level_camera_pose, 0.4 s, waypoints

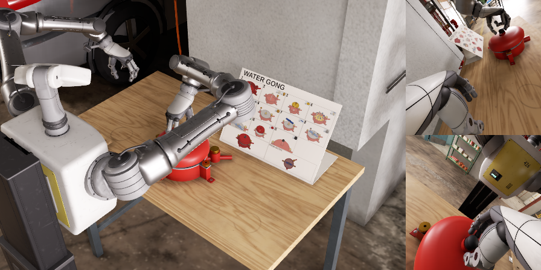R -114 1121 1436, 0 100 1, -66 1 -75, 39, tips 14 23 133, 26 78 135, 6 78 135, -11 44 71. L -364 1096 1787, 0 100 0, -98 0 21, 49, tips 13 -18 134, 25 -84 135, 7 -83 135, -11 -43 71. Base. Camera 1273, -2 62 78, 100 3 0
R471780609500600501434501425039t500500500i500500500m500500500r500500500 L409774697500600500402500521049t500500500i500500500m500500500r500500500 B500500500

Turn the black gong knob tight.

R470780609500600500496500400039i500499500
